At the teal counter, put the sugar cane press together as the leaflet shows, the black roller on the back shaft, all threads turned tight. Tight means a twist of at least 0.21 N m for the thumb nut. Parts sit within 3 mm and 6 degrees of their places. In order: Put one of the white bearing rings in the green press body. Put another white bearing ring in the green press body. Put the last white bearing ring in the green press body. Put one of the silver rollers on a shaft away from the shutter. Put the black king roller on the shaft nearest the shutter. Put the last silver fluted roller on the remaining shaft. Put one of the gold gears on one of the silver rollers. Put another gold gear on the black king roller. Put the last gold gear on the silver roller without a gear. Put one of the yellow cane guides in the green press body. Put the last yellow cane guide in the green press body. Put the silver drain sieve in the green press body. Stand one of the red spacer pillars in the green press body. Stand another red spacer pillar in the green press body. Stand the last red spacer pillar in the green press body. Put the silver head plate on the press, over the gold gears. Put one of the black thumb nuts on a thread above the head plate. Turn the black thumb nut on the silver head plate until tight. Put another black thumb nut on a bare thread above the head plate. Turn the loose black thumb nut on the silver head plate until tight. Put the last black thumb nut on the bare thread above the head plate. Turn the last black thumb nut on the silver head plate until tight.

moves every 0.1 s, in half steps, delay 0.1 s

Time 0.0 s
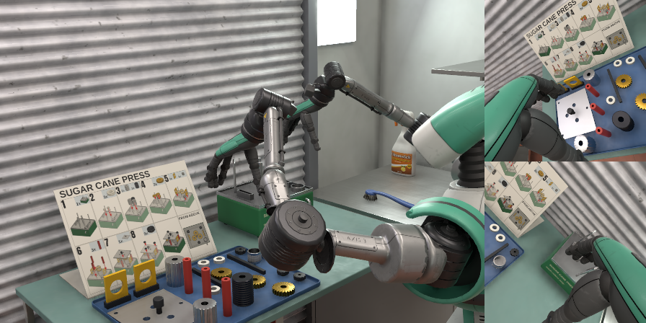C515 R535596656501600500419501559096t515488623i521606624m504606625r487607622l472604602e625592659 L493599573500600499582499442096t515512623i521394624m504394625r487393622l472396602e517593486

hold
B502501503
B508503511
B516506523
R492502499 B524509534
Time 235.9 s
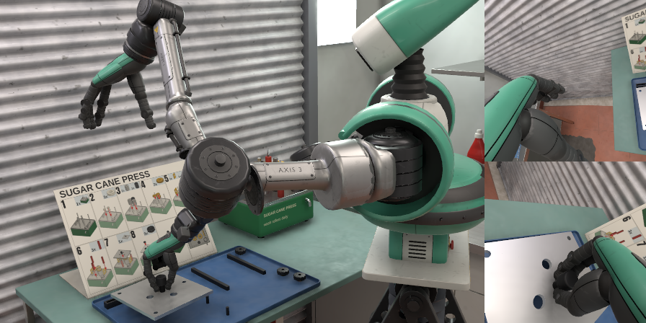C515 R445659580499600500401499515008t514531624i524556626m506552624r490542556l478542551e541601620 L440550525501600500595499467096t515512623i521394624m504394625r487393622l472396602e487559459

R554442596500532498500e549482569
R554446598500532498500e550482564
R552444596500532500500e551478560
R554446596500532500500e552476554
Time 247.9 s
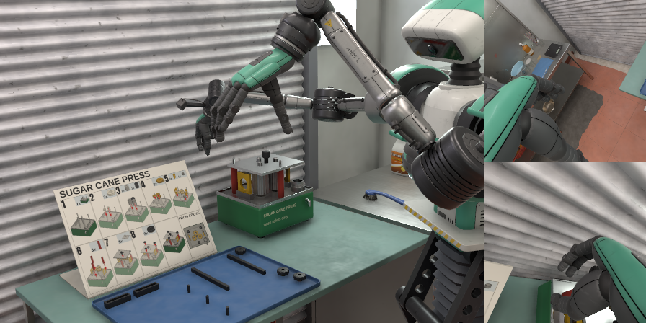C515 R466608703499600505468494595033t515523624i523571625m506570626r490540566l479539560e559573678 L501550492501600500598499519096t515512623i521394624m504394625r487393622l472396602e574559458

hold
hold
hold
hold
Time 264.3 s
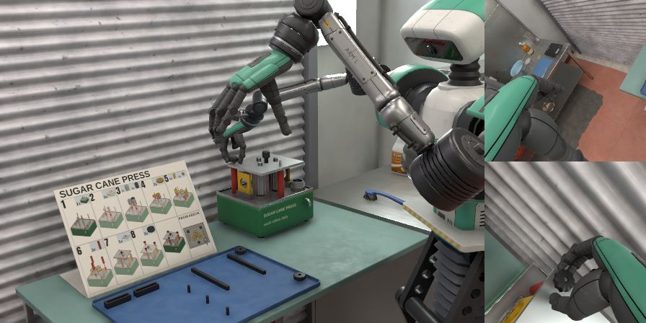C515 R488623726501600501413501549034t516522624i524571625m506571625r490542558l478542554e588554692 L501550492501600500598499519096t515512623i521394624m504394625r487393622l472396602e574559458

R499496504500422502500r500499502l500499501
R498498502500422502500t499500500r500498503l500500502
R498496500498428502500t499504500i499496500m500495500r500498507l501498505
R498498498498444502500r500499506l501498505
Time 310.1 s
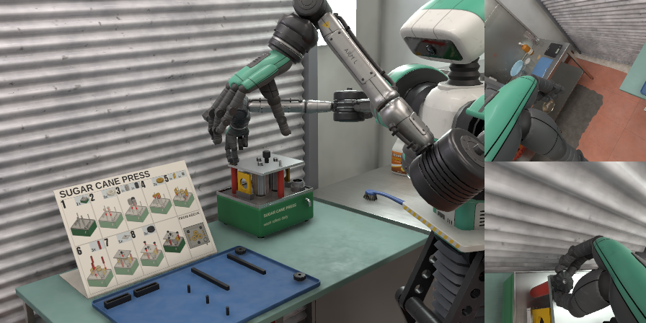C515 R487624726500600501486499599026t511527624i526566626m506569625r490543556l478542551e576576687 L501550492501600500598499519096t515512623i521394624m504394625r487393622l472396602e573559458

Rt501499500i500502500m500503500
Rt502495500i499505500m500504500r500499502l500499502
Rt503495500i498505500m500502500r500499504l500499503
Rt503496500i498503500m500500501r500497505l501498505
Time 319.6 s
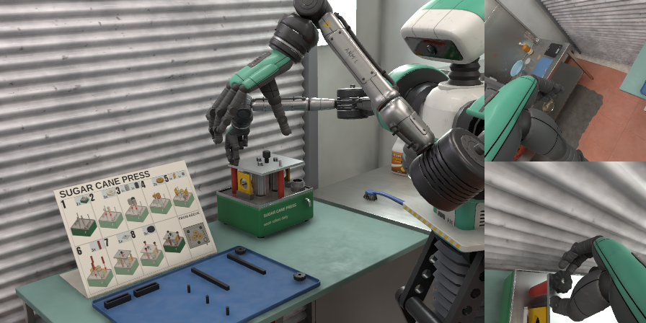C515 R488624726500600501475499597040t515520624i524574625m506574625r490542563l478540556e579574689 L501550492501600500598499519096t515512623i521394624m504394625r487393622l472396602e574559458

R500466500r500500502
R506442497l501500502
R514426489r500499501
R523430482r500499501
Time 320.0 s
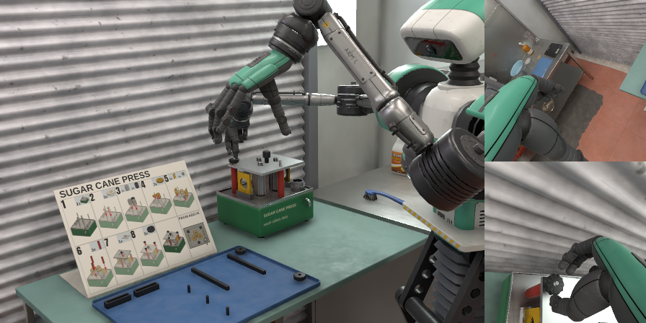C515 R489614726500600501476499597039t515520624i524574625m506574625r490541565l479539559e580569690 L501550492501600500598499519096t515512623i521394624m504394625r487393622l472396602e574559458

R528458473
R526484473
R516498485
hold
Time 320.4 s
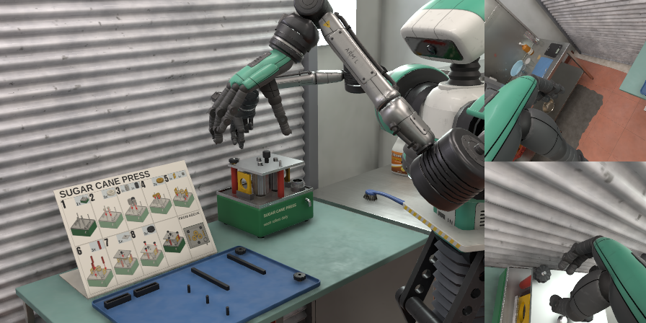C515 R493608721500600502475498597039t515520624i524574625m506574625r490541566l479539559e585552691 L501550492501600500598499519096t515512623i521394624m504394625r487393622l472396602e574559458

R500502502498500500500
hold
hold
B499500499
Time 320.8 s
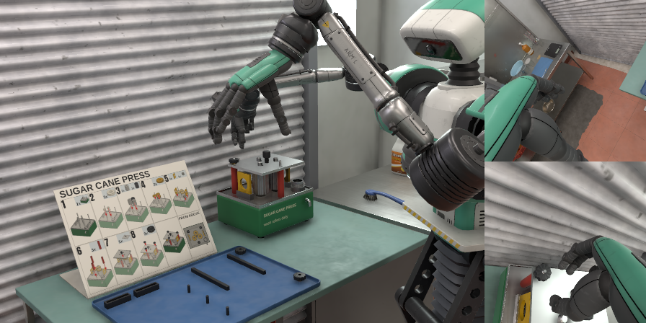C515 R493609721500600501475499597039t515520624i524574625m506574625r490541566l479539559e585551691 L501550492501600500598499519096t515512623i521394624m504394625r487393622l472396602e573559458

B497499490
B493497473
B489494455
B485493442
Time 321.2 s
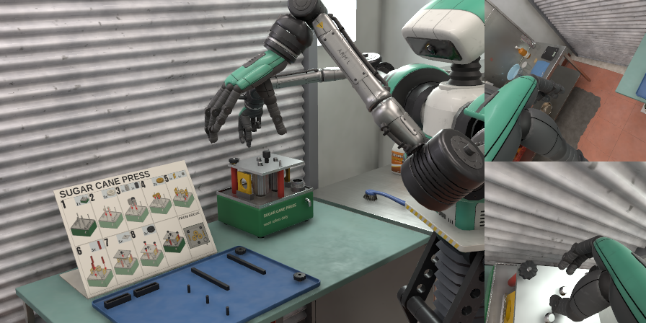C515 R506608730500600501482499598039t515520624i524574625m506574625r490541566l479539559e596551694 L497551500501600500599499512096t515512623i521394624m504394625r487393622l472396602e569559463

B483493437
B484493439
B487494449
B491496465
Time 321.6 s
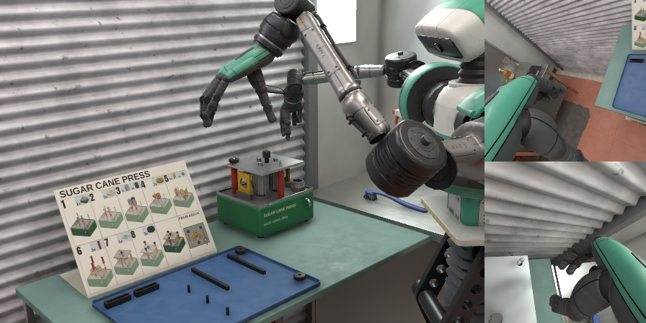C515 R541609751500600500498500600039t515520624i524574625m506574625r490541566l479539559e623551699 L496550526501600499600499496096t515512623i521394624m504394625r487393622l472396602e558559476

B496499484
hold
hold
hold
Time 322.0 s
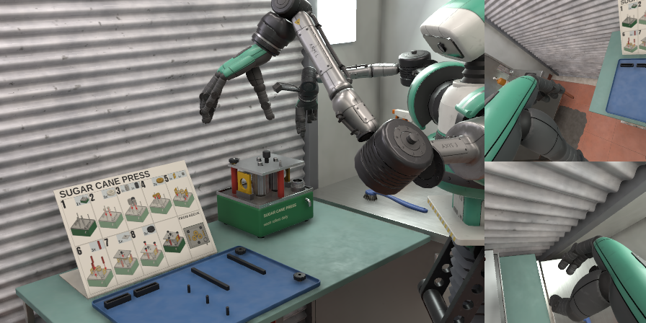C515 R546608753500600501501499600039t515520624i524574625m506574625r490541566l479539559e627551700 L494550529501600500600499493096t515512623i521394624m504394625r487393622l472396602e556559478

hold
hold
hold
hold
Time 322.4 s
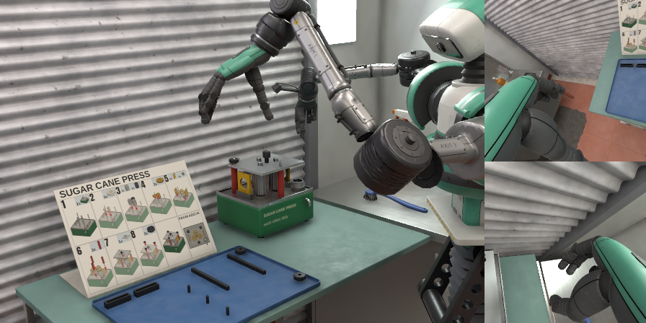C515 R547608753500600501501499600039t515520624i524574625m506574625r490541566l479539559e627551700 L495550529501600500600499493096t515512623i521394624m504394625r487393622l472396602e556559478

hold
hold
R500498498
R501490486500498500500
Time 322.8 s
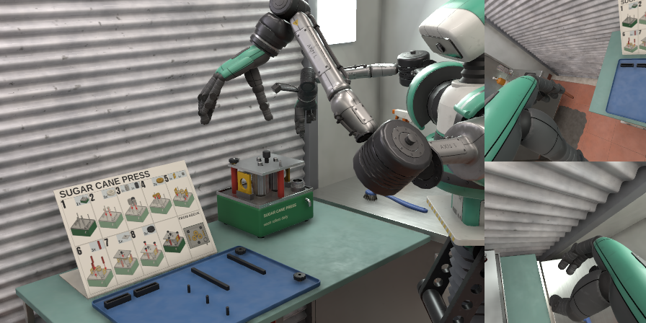C515 R546608753500600501501499600039t515520624i524574625m506574625r490541566l479539559e627551700 L494550529501600500600499493096t515512623i521394624m504394625r487393622l472396602e556559478

R500484465500494500500t500499500i500501500
R496498434500488500500
R495520405500484500500m500501500
R496534389500482500500
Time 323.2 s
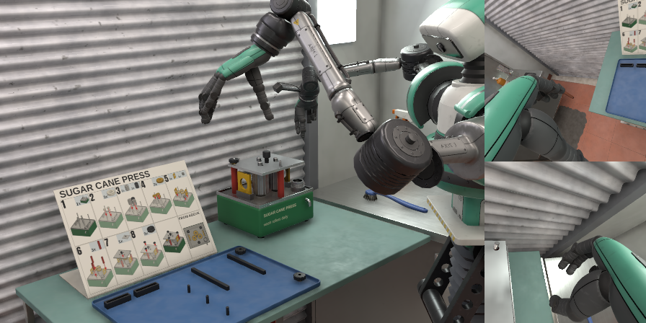C515 R546609741500600501494499600040t515519624i524574625m506574625r490541566l479539559e630545698 L495550529501600500600499493096t515512623i521394624m504394625r487393622l472396602e556559478

R496536385498482500500
R494538385498482500500
R492538388498480498500t500499500
R484542389498480498500
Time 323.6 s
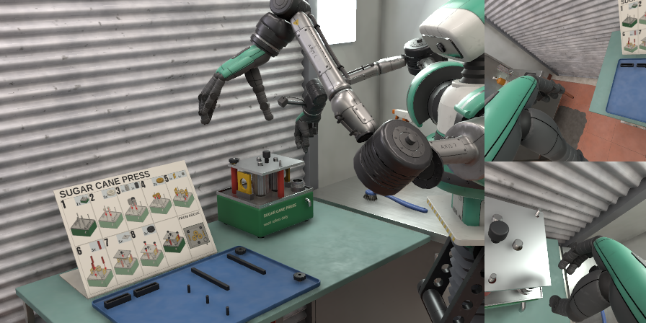C515 R545616718500600501481499598040t515519624i524574625m506575625r490541566l479539559e632543697 L495550529501600500600499493096t515512623i521394624m504394625r487393622l472396602e556559478

R475546393498480500500i500501500
R463552397498480500500
R455554404500480500500m500501500
R446558412500480500500
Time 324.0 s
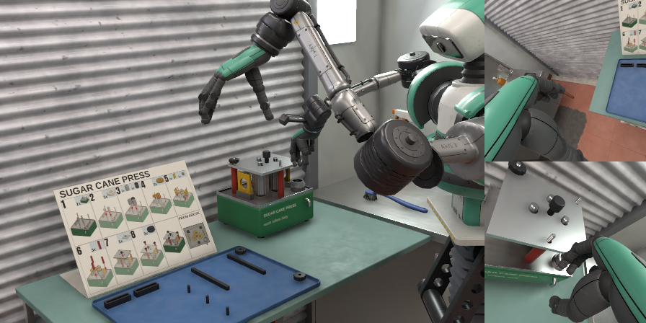C515 R538626697500600501468499595042t515519624i524575625m506575625r490541566l479539559e626560700 L495550529501600500600499493096t515512623i521394624m504394625r487393622l472396602e556559478

R437562420498482500500t500499500
R428564427498482500500
R423564430500482502500i500501500
R418564437502482502500
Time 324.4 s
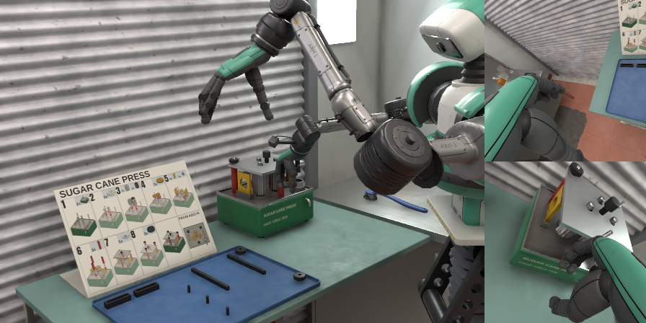C515 R525639682501600500456500590043t515518624i524576625m506576626r490541566l479539559e614591694 L495550529501600500600499493096t515512623i521394624m504394625r487393622l472396602e556559478

R413564442500482502500t500499500m500501500
R412564449500482502500
R412566453500482502500
R412566453500484502500
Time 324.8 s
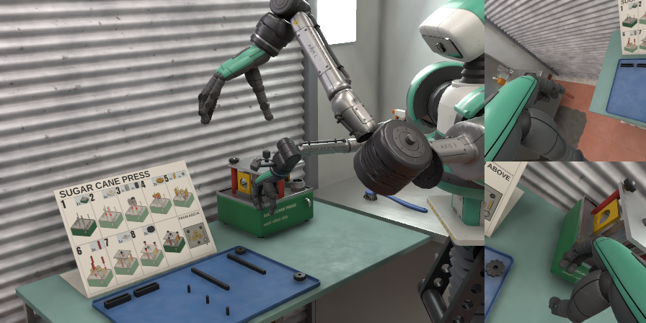C515 R507652670501600500445500584044t515517624i524576625m506577626r490541566l479539559e600604682 L495550529501600500600499493096t515512623i521394624m504394625r487393622l472396602e556559478

R413566455500484502500
R426566460500486502500
R444562471500488502500
R469542485
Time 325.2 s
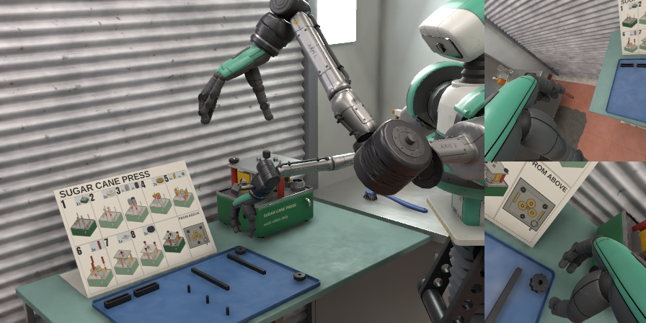C515 R492665662501600500437501578044t515517624i524576625m507577626r490541566l479539559e589609669 L494550529501600500600499493096t515512623i521394624m504394625r487393622l472396602e556559478

hold
hold
hold
hold
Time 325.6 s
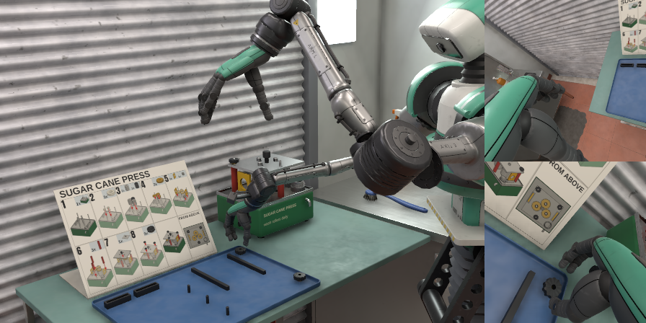C515 R491668661500600500437500577044t515517624i524576625m507577626r490541566l479539559e588610668 L495550529501600500600499493096t515512623i521394624m504394625r487393622l472396602e556559478

hold
hold
R500500502
hold
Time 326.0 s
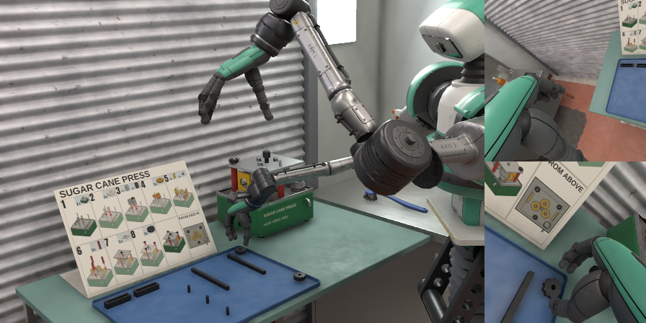C515 R491668661500600500437500577044t515517624i524576625m507577626r490541566l479539559e588610668 L495550529501600500600499493096t515512623i521394624m504394625r487393622l472396602e556559478

hold
hold
hold
R494504513507500505500
R487508529512500510500
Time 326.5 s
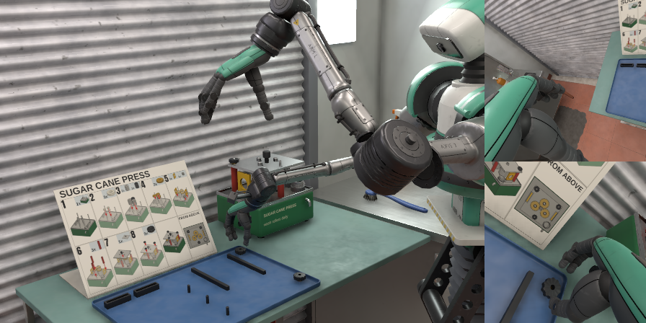C515 R491668662500600500437500577044t515517624i524576625m507577626r490541566l479539559e588610668 L495550529501600500600499493096t515512623i521394624m504394625r487393622l472396602e556559478

R481512542519500515500
R478514547521500517500
R481514540519500515500e496498499
R487514529514500512500
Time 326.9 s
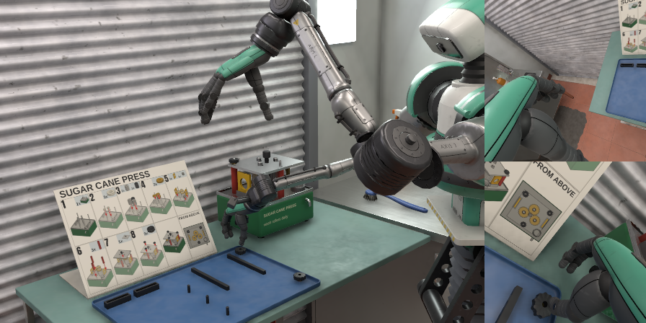C515 R486670670490599513437484576044t515517624i524576625m507577626r490541566l479539559e588610668 L495550529501600500600499493096t515512623i521394624m504394625r487393622l472396602e556559478

R493516516
R497520505503500504500
hold
R502504498
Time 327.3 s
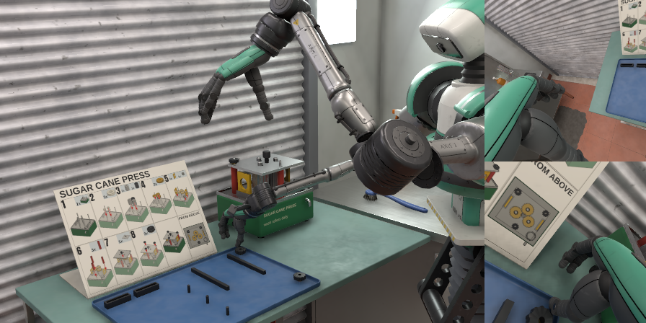C515 R485674674486597517438478575044t515517624i524576625m507577626r490541566l479539559e587611667 L495550529501600500600499493096t515512623i521394624m504394625r487393622l472396602e556559478

R505500491
R507500482
R508500474
R509500472
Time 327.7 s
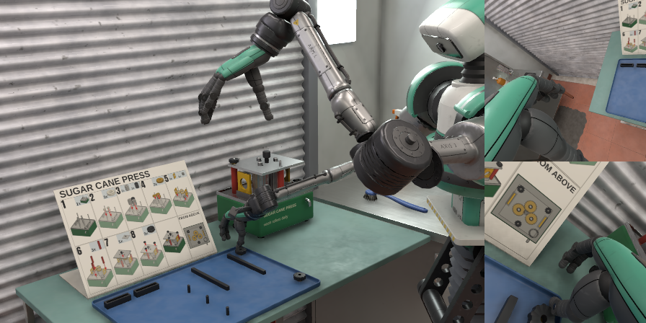C515 R485674671486597517438477575044t515517624i524576625m507577626r490541566l479539559e588611666 L495550529501600500600499493096t515512623i521394624m504394625r487393622l472396602e556559478

R509500472
R508500474
R505500485
R503498493
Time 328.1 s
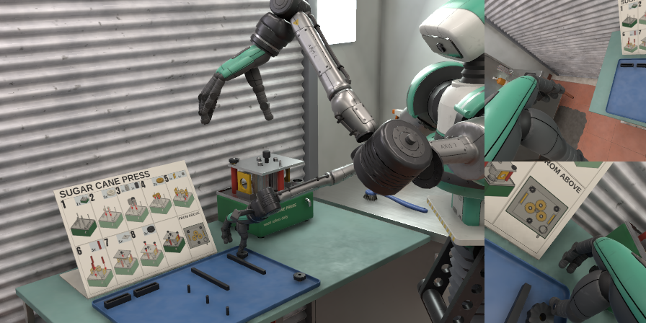C515 R487674666486597517438477575044t515517624i524576625m507577626r490541566l479539559e589612665 L495550529501600500600499493096t515512623i521394624m504394625r487393622l472396602e556559478

R500486502
R500474502498500498500
R506474489493500493500
R515486471486500488500
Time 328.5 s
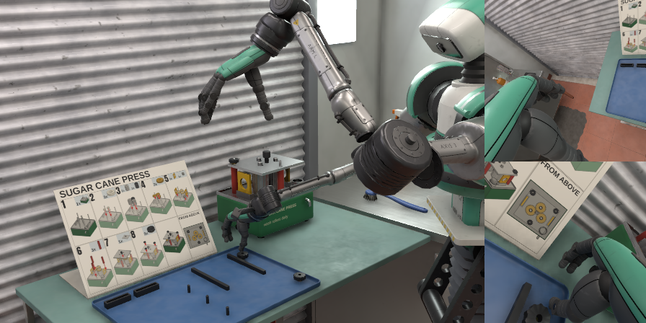C515 R487672666486598517438478575044t515517624i524576625m507577626r490541566l479539559e589612666 L495550529501600500600499493096t515512623i521394624m504394625r487393622l472396602e556559478

R521496460481500485500
R523498457481500483500
R520498462483500485500
R515500473488500490500e496496501
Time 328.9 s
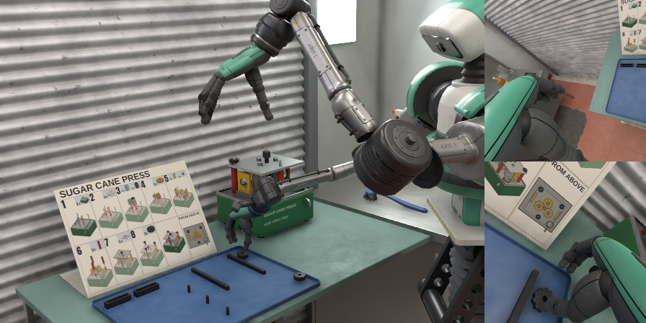C515 R492670657497600504437495577044t515517624i524576625m507577626r490541566l479539559e589612666 L495550529501600500600499493096t515512623i521394624m504394625r487393622l472396602e556559478

R510500486493500495500
R503500495
hold
hold
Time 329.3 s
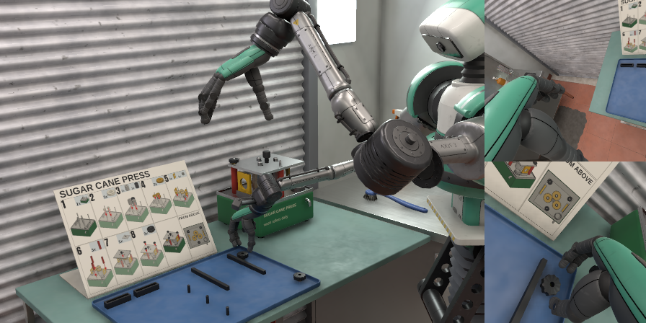C515 R493670654500600500437500577044t515517624i524576625m507577626r490541566l479539559e589612667 L495550529501600500600499493096t515512623i521394624m504394625r487393622l472396602e556559478

R500498500
R498504498
R495516495
R495526493t500505500i500495500m500494500
R497530494
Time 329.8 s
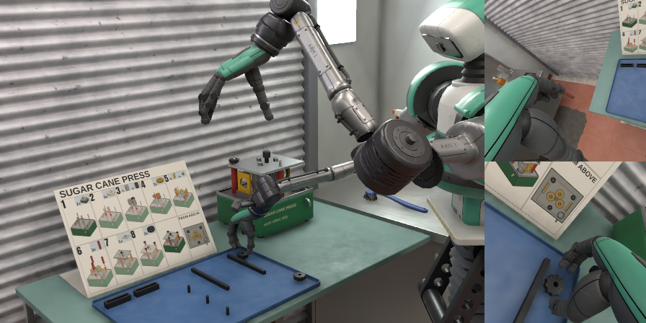C515 R493673654500600500437500577043t515518624i524575625m506576626r490541566l479539559e588612665 L495550529501600500600499493096t515512623i521394624m504394625r487393622l472396602e556559478

R500522498i500495500m500494500
R500512500t500504500i500495500m500494500
Ri500495500m500494500
Rt500503500i500495500m500494500
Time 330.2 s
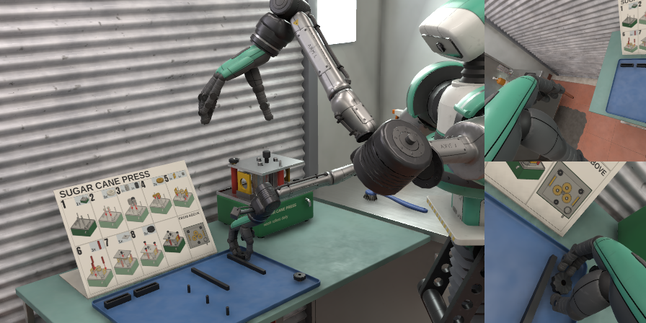C515 R492676653500600500437500577030t515523624i524568625m506567626r490541566l479539559e588613664 L495550529501600500600499493096t515512623i521394624m504394625r487393622l472396602e556559478

Rt500504500i500495500m500494499
Rt500499500i500495500m500500499
Ri500495500
Rt500504499i500499500m500497499
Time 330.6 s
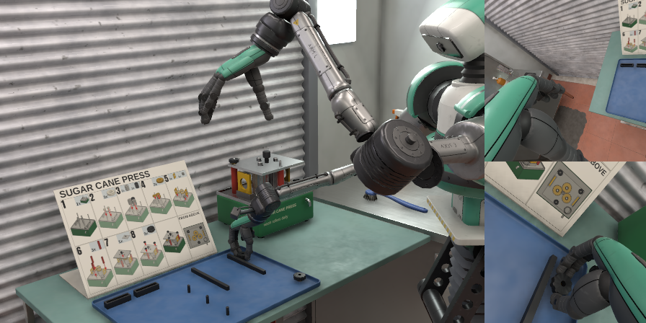C515 R492676653500600500437500577028t515522625i524564626m507566625r490541566l479539559e588613664 L495550529501600500600499493096t515512623i521394624m504394625r487393622l472396602e556559478

Rt501511498i499499499m500494499r500500499l500500499
Rr500500497l500500497
Rt501508499m500496499
Rt500509498i500497499m499495498r500500497
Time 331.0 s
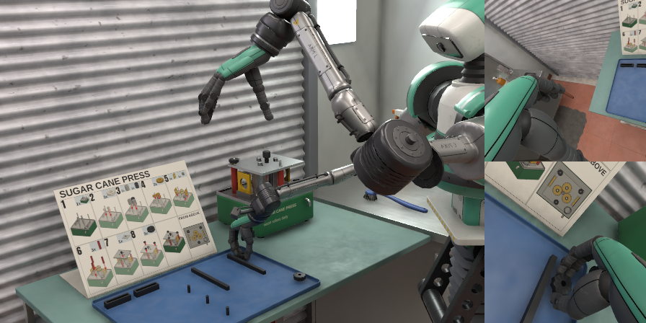C515 R493676653500600500437500577026t515524624i523565625m507565626r490540563l478540557e588613664 L495550529501600500600499493096t515512623i521394624m504394625r487393622l472396602e556559478

R502500500t500510498i500496499m499494498r500500497l501501498
Rl501501498
Rr500500497l501501498
Rr500501497l500500498
hold
